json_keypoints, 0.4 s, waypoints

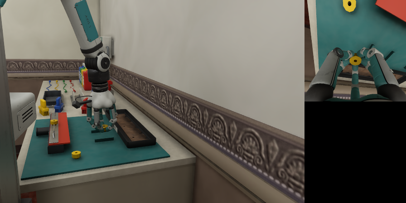R 384 -281 98, 10 -6 -99, 92 -37 12, 23, tips 0 -18 146, 19 -5 146, 13 16 146, -12 17 146, -19 -7 145. Camera -502 -309 411, 96 -17 -23, -17 -99 3
{"arm": {"points": [372.2, -272.8, 216.8, 364.1, -272.5, 95.1, 404.2, -288.6, 100.1], "thumb": [0.0, -18.0, 146.2], "index": [18.9, -5.0, 146.1], "middle": [12.6, 16.1, 145.8], "ring": [-12.4, 16.6, 146.3], "little": [-19.2, -7.0, 145.4]}}

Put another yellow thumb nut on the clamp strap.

{"arm": {"points": [431.7, -204.2, 231.9, 448.4, -225.7, 114.1, 474.2, -214.0, 119.2], "thumb": [0.0, 7.2, 129.6], "index": [-15.5, 4.6, 120.5], "middle": [-7.9, -11.5, 121.4], "ring": [9.1, -13.2, 120.7], "little": [12.2, 4.2, 121.6]}}
